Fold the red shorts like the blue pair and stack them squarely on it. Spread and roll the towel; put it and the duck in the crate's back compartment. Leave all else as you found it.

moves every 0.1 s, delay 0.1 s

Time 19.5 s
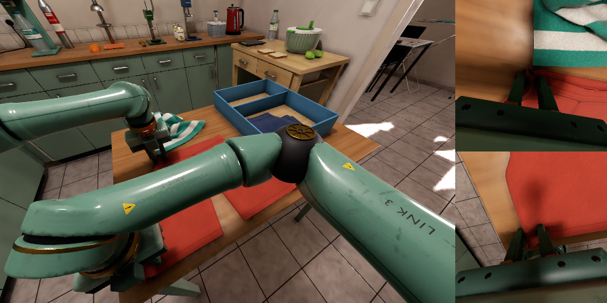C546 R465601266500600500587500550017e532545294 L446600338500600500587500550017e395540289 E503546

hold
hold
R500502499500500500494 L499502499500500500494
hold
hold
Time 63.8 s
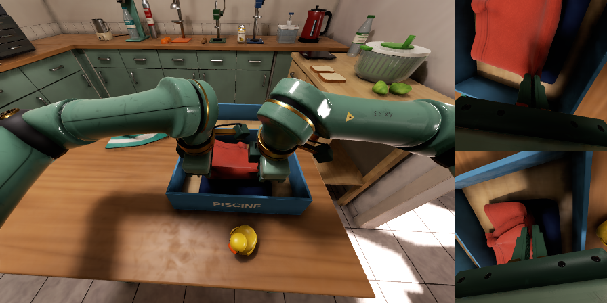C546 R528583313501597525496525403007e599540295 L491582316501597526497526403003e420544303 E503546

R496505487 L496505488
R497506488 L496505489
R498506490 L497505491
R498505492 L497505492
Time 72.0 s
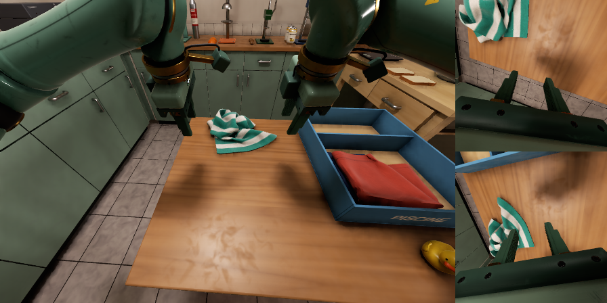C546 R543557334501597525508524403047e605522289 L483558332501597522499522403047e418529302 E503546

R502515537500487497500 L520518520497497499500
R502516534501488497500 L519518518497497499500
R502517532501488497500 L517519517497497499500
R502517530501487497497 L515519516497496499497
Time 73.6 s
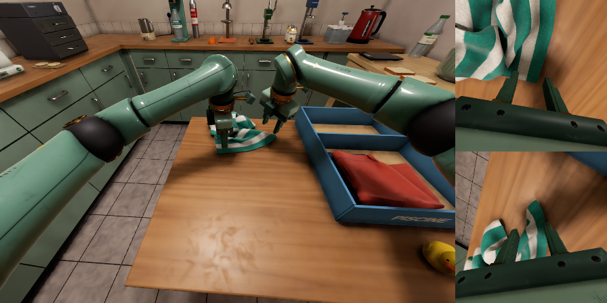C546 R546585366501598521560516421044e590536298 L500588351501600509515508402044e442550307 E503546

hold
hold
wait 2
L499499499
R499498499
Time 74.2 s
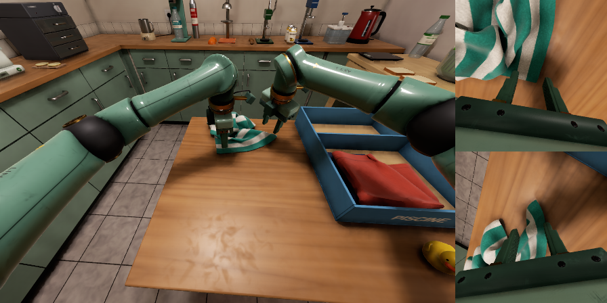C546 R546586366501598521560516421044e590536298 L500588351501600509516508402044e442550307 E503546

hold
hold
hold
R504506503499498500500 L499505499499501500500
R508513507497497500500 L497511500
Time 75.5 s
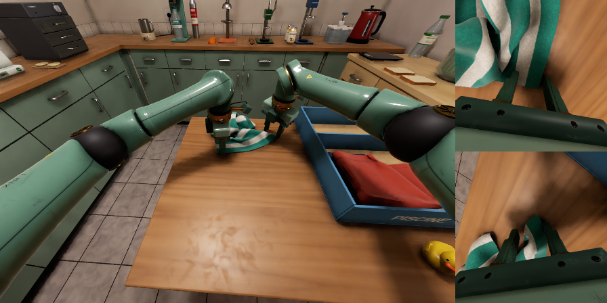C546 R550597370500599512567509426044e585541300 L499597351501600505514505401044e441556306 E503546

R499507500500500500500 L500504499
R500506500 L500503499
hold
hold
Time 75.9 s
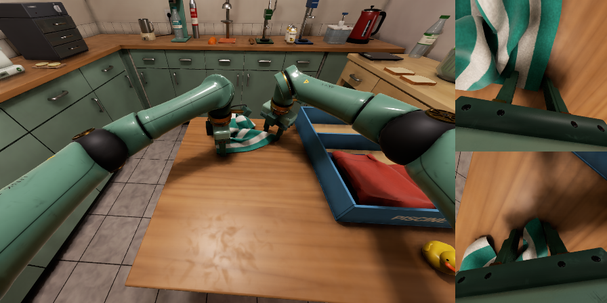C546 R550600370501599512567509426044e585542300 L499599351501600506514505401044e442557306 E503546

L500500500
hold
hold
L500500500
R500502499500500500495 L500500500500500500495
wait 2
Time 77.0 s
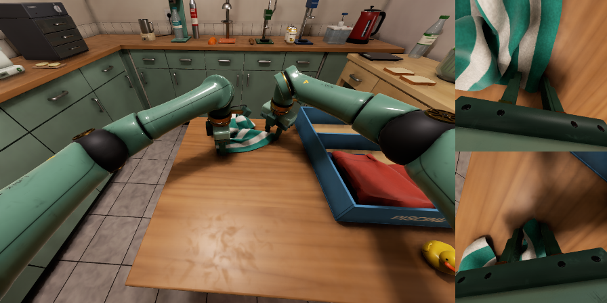C546 R550600370501599512567508426034e584542300 L499599351501600505514505401034e442557306 E503546

hold
R499501500501500501500
hold
hold
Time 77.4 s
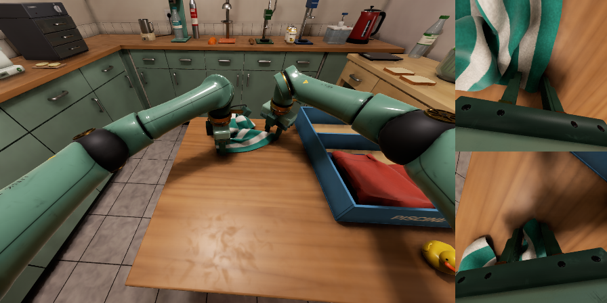C546 R550600370501599512567508426034e584542300 L499599351501600505514505401034e442557306 E503546

hold
R499502500500500501494 L500500500500500500494
hold
R499501500
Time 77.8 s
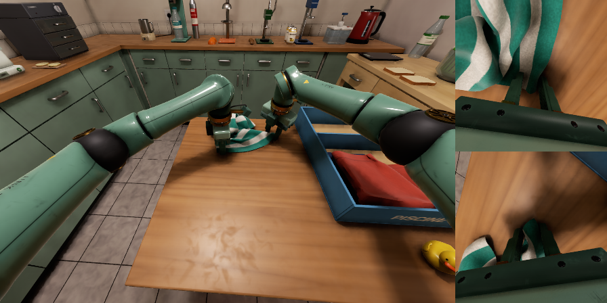C546 R550600370501599512567508426028e584542300 L499599351501600505514505401028e442556306 E503546

hold
R499501500501500500494 L500500499500500500495
hold
hold
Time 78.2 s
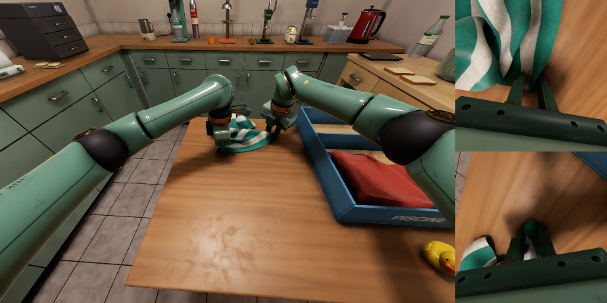C546 R550600370501599512567509426022e585542300 L499599351501600505514505401023e442556306 E503546

L500501500
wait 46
R499501500500500500494 L500500500500500500494
hold
L500501499
R500500500
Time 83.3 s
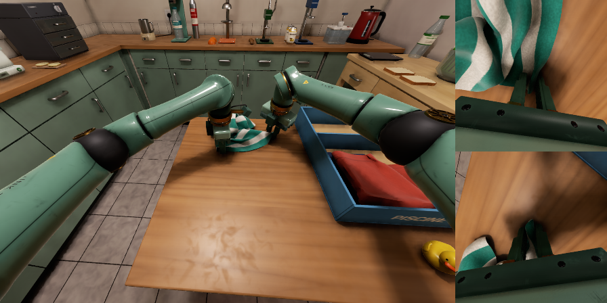C546 R550600370501599512567508426017e584542300 L499599351501600505514505401017e442556306 E503546

R500500500500500500494 L500501500500500500494
hold
hold
hold
R500500499500501501497 L500501500500500500496
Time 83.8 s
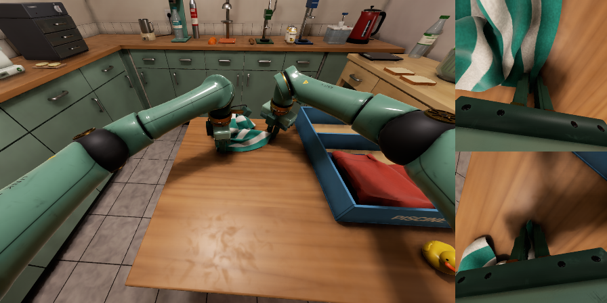C546 R550600370501599512567508426011e584542300 L499599351500600505514505401012e442556306 E503546

R500500499500501501497
R500499500500500500497
hold
hold
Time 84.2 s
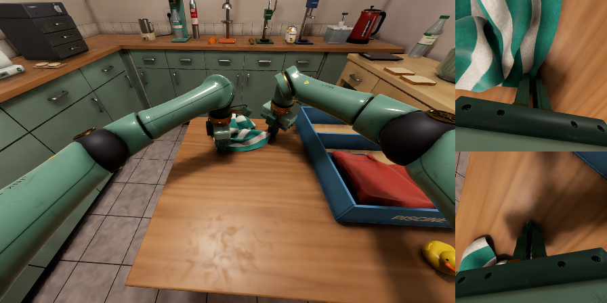C546 R550600370501599512567509426005e584542300 L499599351500600505514505401008e442556306 E503546

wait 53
R500500500
hold
hold
R500500499
hold
R500499499 L499500499
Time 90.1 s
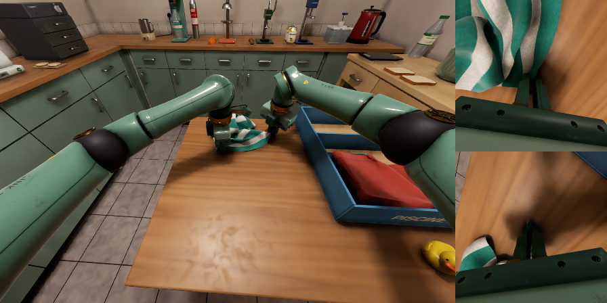C546 R550600370501599512567509426005e585543300 L499599351500600505514505401008e442556306 E503546

R499493498501503500500 L497494500501501500500
R499486496502507501500 L496487501503502500500
R498481495503508501500 L495482501504502500500
R498480495502508501500 L495481500503502500495
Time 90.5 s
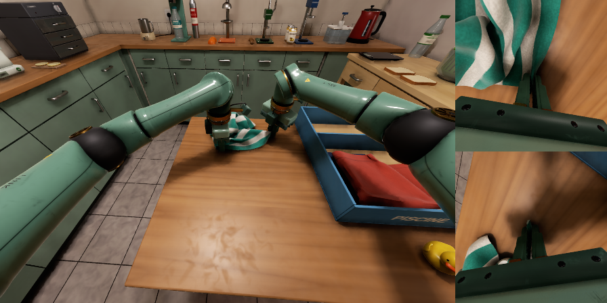C546 R550596369501599514562511422005e588540299 L498596351500600508512508401007e440554306 E503546

R498479495502508501500 L495480501503502500500
R498479495502508502500 L495479502503502500500
R498478495502508502500 L495478502504501500500
R497477495502508501500 L495477502504502500500e495491500
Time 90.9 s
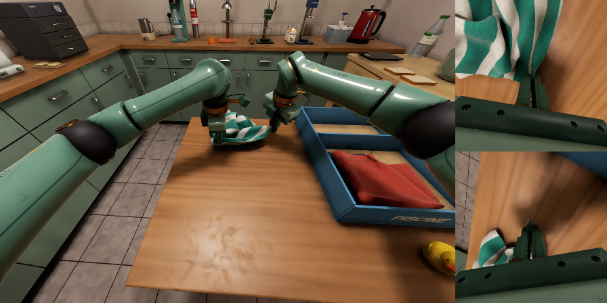C546 R549588367500598518553515416005e590536298 L495587352501599512509512401004e437549307 E503546

R497477495502508501500 L495477502503502500500e496491500
R497475495503508501500 L495476502503502500500
R497474494504508502500 L495475502505502500500
R497472495505508502500 L494472503507502501500
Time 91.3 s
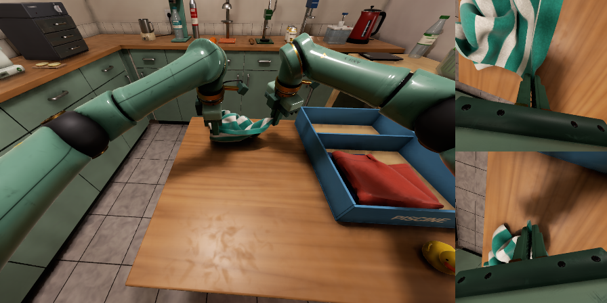C546 R547578365501598522542519411005e592531297 L493578353501598517507517402004e435545307 E503546

R496471494506508502500 L493470504507502501500
R495469494506507502500 L494469505507503501500
R495468494506507503500 L494468505507503500500
R495466494506507503500 L493467505508502500500
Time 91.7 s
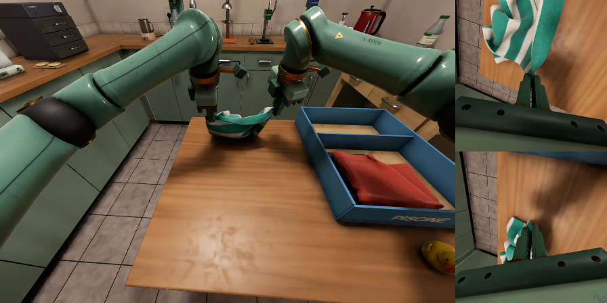C546 R545565363501595530532528409005e595526295 L491565355501596527503527404004e432538307 E503546

R495465494506507502500 L493466506508502500500
R495465494506508502500 L493465506507502501500e499485499
R494465495506508503500 L494465506507502501500
R495465496506507503500 L494465506507502501500
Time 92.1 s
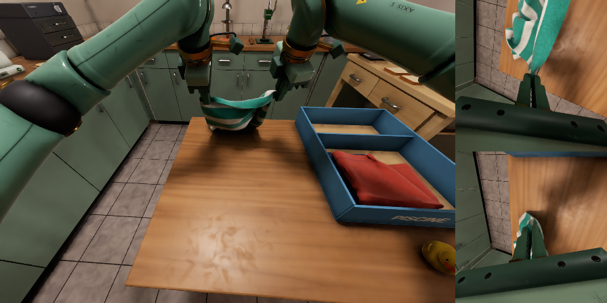C546 R543551361501592538520537409005e595519293 L488551357502593536500536407004e431531306 E503546

R495465496506507502500 L494465506508502501500
R495466496506507502500 L495466506508502500500
R496468497507508502500 L496468505507502500500
R497469498507507503500 L497469505507502500500
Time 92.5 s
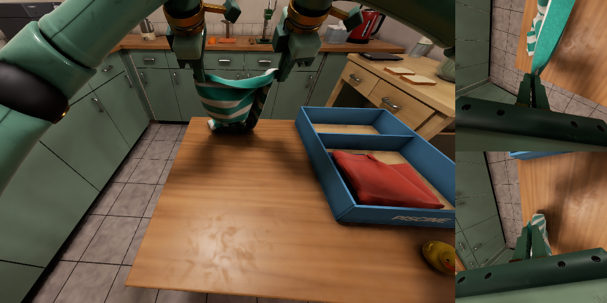C546 R541536359502589546510546411005e593512291 L486536360502589546497546411004e431524305 E503546

R498470499506505502500 L497470504507502500500
R498471500506503501500 L497471504507501500500
R498472500507502501500 L497472504507500500500e504490498
R499473500507502501500 L498473504507500500500e506492499
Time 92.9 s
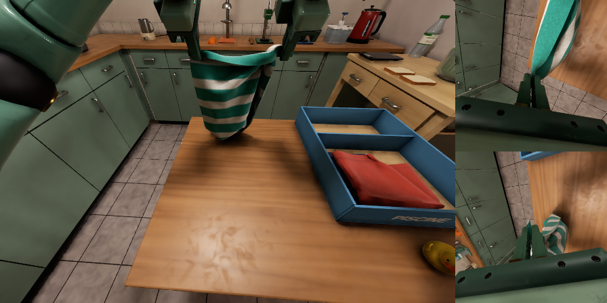C546 R540524359503584554503554416005e592506290 L484524362503584553495554416004e432519304 E503546

R499473501506502501500 L498473504506500500500e505491498
R498473502506501501500 L498473504506500500500e505492498
R498473503507501501500 L498474504507500499500
R499473503507502501500 L498474503507500499500
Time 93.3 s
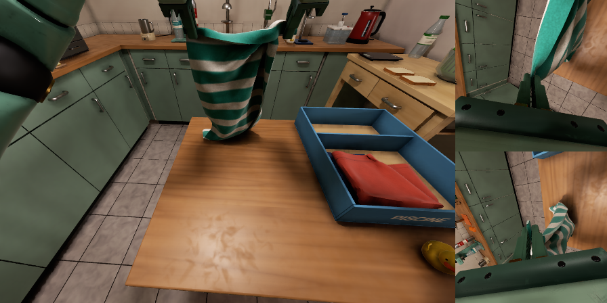C546 R540513360503579561500561421005e590502288 L484513364503580560495560420004e435516303 E503546

R499474503507502501500 L498474503507500499500
R499475503507502501500 L499475503507500500500
R500476504506502501500 L500476503507500500500
R500477505506501501500 L500478503506499500500
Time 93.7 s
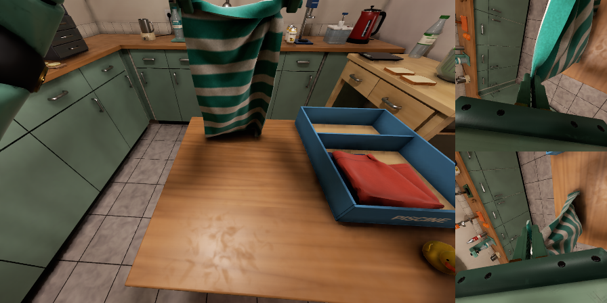C546 R539503362504574568497568427005e587498286 L483502366504574567496567426004e437512302 E503546

R500485503 L499485501
L500494500502500500500
hold
hold
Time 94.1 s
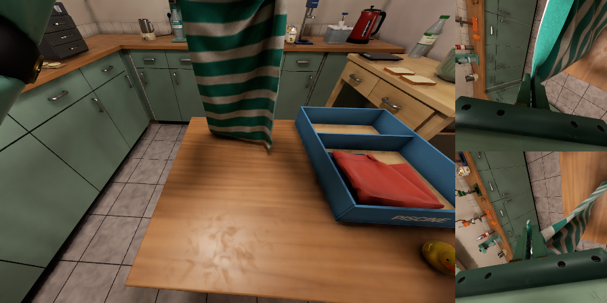C546 R539498363504571571496571429005e586497286 L483498366504571571496571429004e438510301 E503546

hold
hold
hold
hold
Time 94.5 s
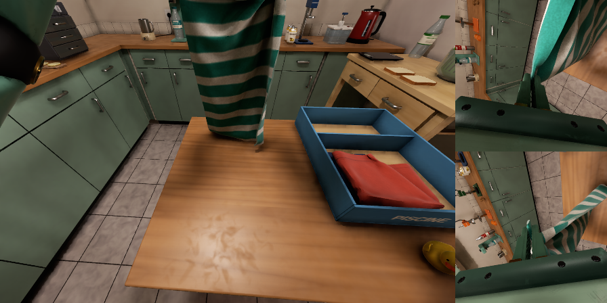C546 R540498363504571571496571429005e586497286 L483498366504571571496571429004e438510301 E503546

hold
hold
hold
hold
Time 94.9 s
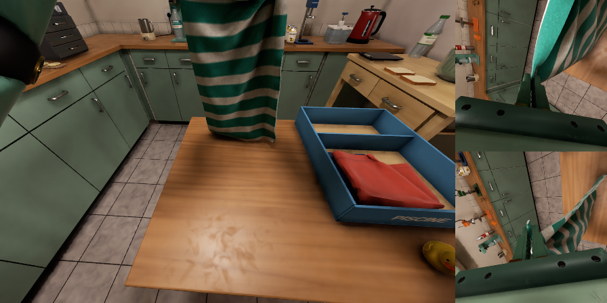C546 R540498363504571571496571429005e586497286 L483498366504571571496571429004e438510301 E503546

hold
hold
hold
hold
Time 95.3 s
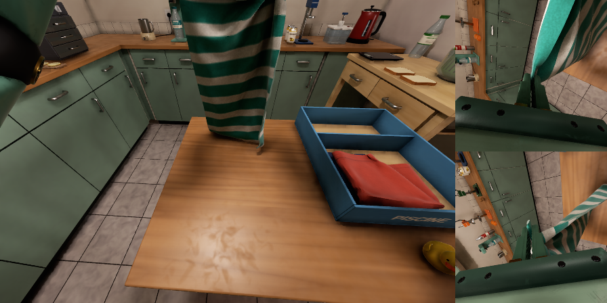C546 R540498363504571571496571429005e586497286 L483498366504571571496571429004e438510301 E503546

hold
hold
hold
hold
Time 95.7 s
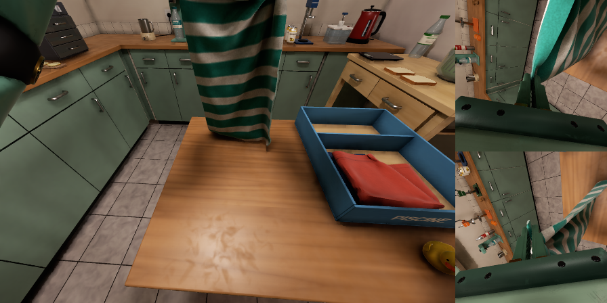C546 R540498363504571571496571429005e586497286 L483498366504571571496571429004e438510301 E503546

hold
hold
hold
hold
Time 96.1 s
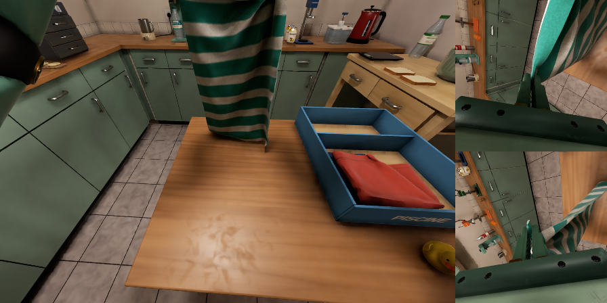C546 R540498363504571571496571429005e586497286 L483498366504571571496571429004e438510301 E503546

hold
hold
hold
hold
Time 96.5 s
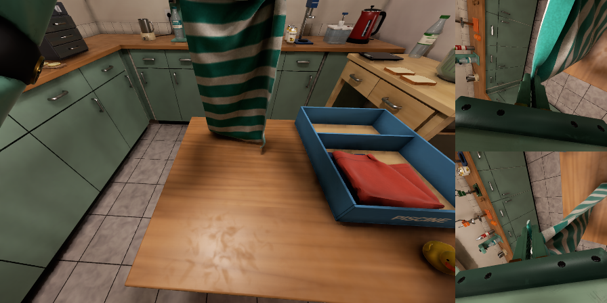C546 R540498363504571571496571429005e586497286 L483498366504571571496571429004e438510301 E503546

hold
hold
hold
hold
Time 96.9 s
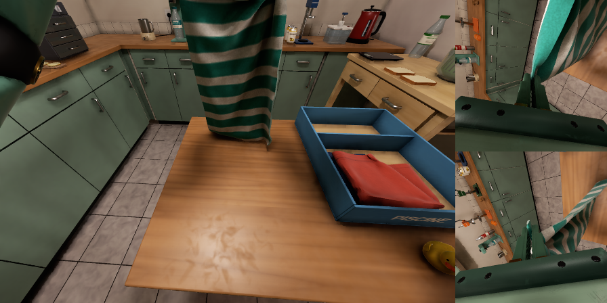C546 R540498363504571571496571429005e586497286 L483498366504571571496571429004e438510301 E503546

hold
hold
hold
hold
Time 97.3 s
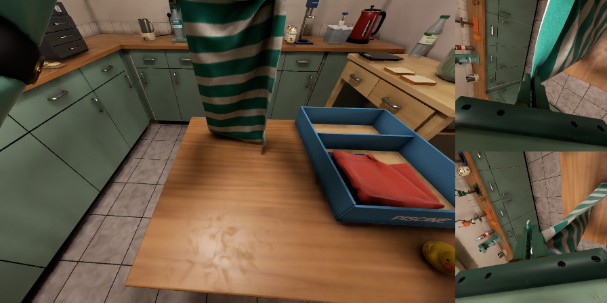C546 R540498363504571571496571429005e586497286 L483498366504571571496571429004e438510301 E503546

hold
hold
hold
hold
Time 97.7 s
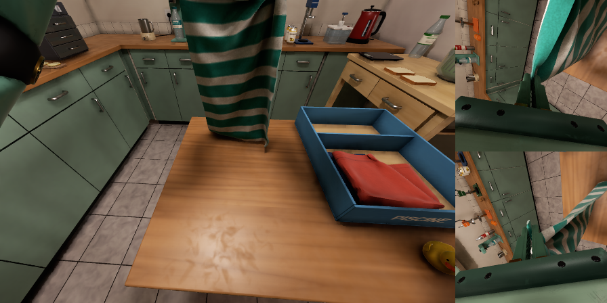C546 R540498363504571571496571429005e586497286 L483498366504571571496571429004e438510301 E503546

hold
hold
hold
hold
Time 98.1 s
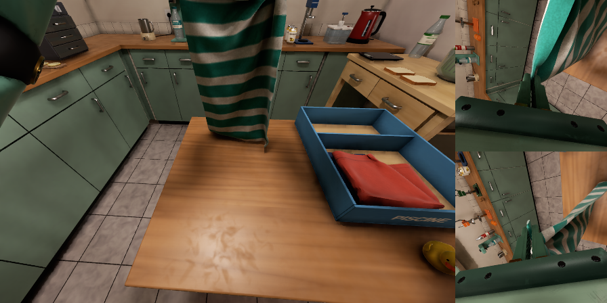C546 R540498363504571571496571429005e586497286 L483498366504571571496571429004e438510301 E503546

hold
hold
hold
hold
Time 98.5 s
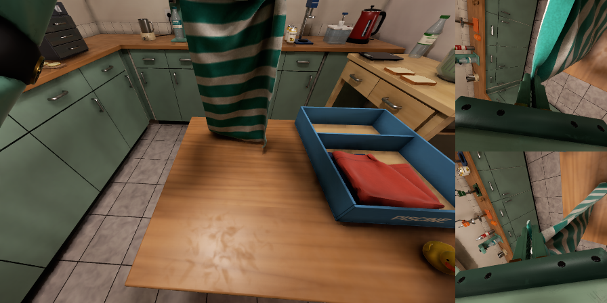C546 R540498363504571571496571429005e586497286 L483498366504571571496571429004e438510301 E503546

hold
hold
hold
hold
hold
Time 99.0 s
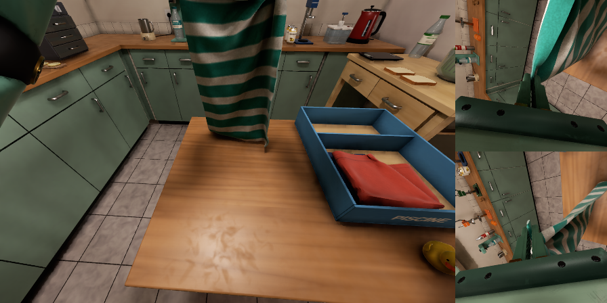C546 R540498363504571571496571429005e586497286 L483498366504571571496571429004e438510301 E503546

hold
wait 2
R500498502 L498498502
R500497505 L496498505
R500497506 L496497507
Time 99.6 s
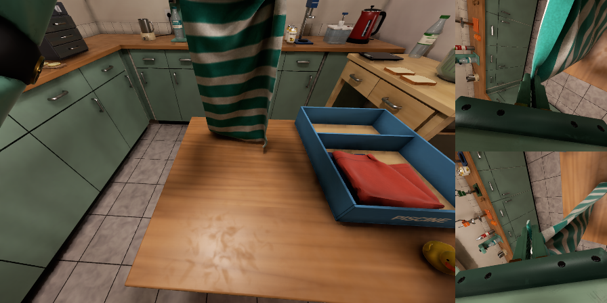C546 R540498364504571570496571429005e585497286 L482497367504571571496571429004e438510301 E503546

R500497506 L496497507
R501496506 L496496506
R500496506 L496497506
R500496506 L496497507
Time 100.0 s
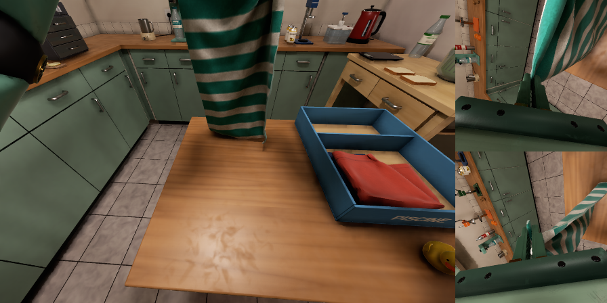C546 R540497367504571570496570429005e582496287 L481496370504571570496571429004e439510301 E503546

R500497506 L496497507
R501497506 L496496506
R501497506 L496497506
R501497503
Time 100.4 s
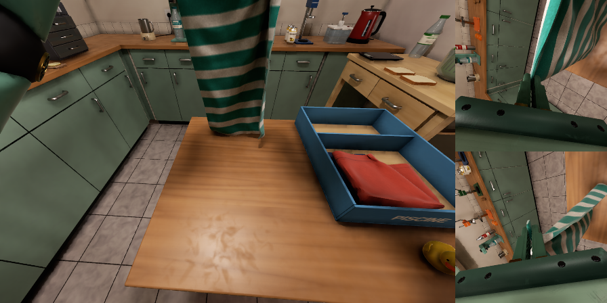C546 R540496370504571570496570429005e579496287 L479495373504571570496571429004e441509301 E503546

L498499501
hold
R501499499
L498499499
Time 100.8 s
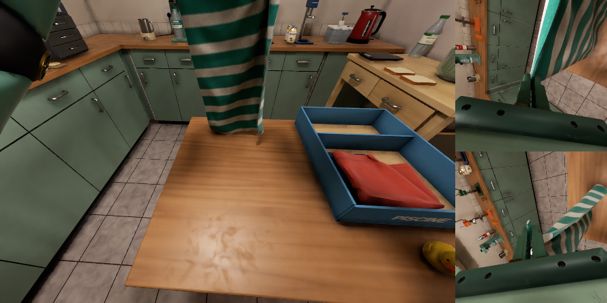C546 R540495371504571571496571429005e579496287 L479495374504571571496571429004e441509301 E503546

hold
hold
hold
hold
